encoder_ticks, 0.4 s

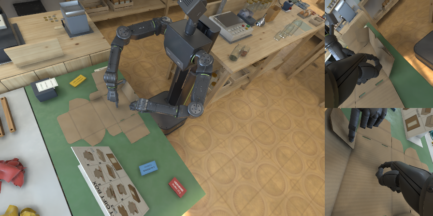R joints 88 13 -113 64 102 -52 -10, 575 -32 28, -18 -29 -94, 49 80 -34, 0, tips 28 66 79, 25 93 101, 4 34 53, -8 32 49, -18 31 46. L joints 63 42 -74 91 93 -65 -49, 501 125 38, 0 10 -100, -1 99 10, 0, tips 28 -65 80, 24 -93 102, 4 -34 54, -8 -31 49, -19 -32 46. Torso joints 692. Base. Camera 842 604 1036, -43 -34 -84, -79 59 16
3048,2200,767,2780,3210,1460,1930,0,28,66,79,25,93,101,4,34,53,-8,32,49,-18,31,46,2763,2528,1204,3082,3107,1308,1494,0,28,-65,80,24,-93,102,4,-34,54,-8,-31,49,-19,-32,46,692,0,0,2048

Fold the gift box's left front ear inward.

3037,2174,757,2744,3213,1435,1923,0,28,66,79,25,102,97,4,34,53,-8,32,49,-18,31,46,2788,2581,1201,3100,3094,1353,1627,0,28,-65,80,26,-93,101,5,-33,54,-8,-31,49,-18,-31,47,690,0,0,2048
